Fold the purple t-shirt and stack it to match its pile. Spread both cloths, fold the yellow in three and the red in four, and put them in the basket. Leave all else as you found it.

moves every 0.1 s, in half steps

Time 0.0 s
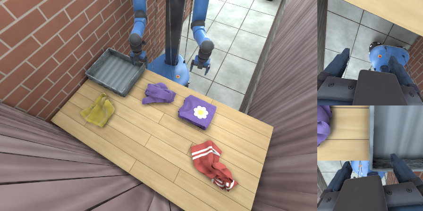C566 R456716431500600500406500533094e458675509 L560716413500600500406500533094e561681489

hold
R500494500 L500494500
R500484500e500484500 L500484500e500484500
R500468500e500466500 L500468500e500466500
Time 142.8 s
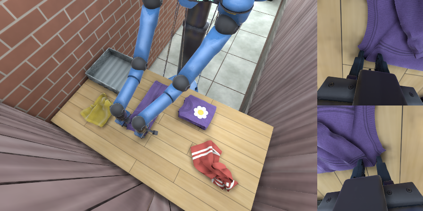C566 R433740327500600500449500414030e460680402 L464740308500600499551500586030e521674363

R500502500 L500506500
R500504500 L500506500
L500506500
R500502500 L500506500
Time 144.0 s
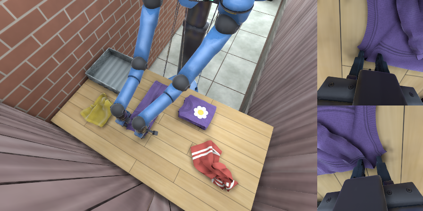C566 R433741327500600500449500414030e460680402 L464742308500600500551500586030e521673362

R499506498
hold
R500504500
hold
L500508500
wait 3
L500506500
R500506500
hold
L500508500
hold
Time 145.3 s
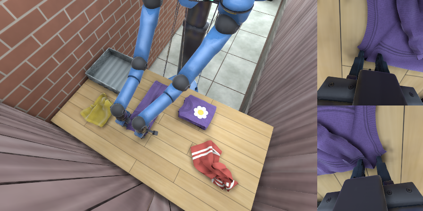C566 R433741327500600500449500414030e460680402 L464742308500600500551500586030e521674362

R500504500
hold
R499506498
hold
L500506500
R500504500
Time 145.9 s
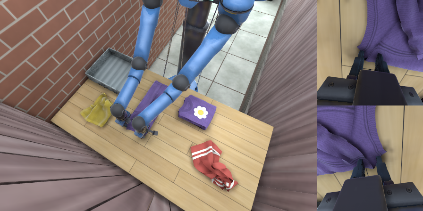C566 R433741327500600500449500414030e460679402 L464741308500600500551500586030e521674362

L500508500
R500506500
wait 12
R500506500500500500490 L500508500500500500490
hold
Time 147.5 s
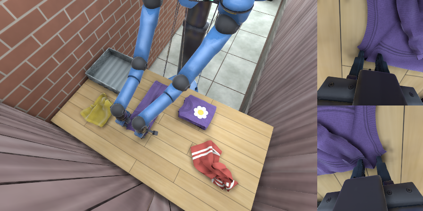C566 R433741327500600500449500414029e460680402 L464742308500600500551500586030e521673362

hold
hold
R499506498500500500497
hold
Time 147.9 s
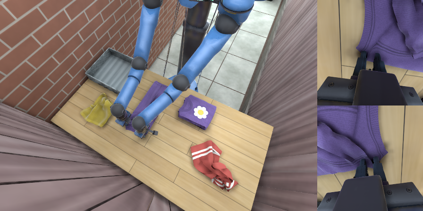C566 R434741327500600500449500414018e460680402 L464742308500600500551500586020e521673362

R499506498500500500491 L499508498500500500490
R499506498500500500491 L499508498500500500490
R499506498500500500495 L499508498500500500495
L499508498500500500495
L499508498500500500495
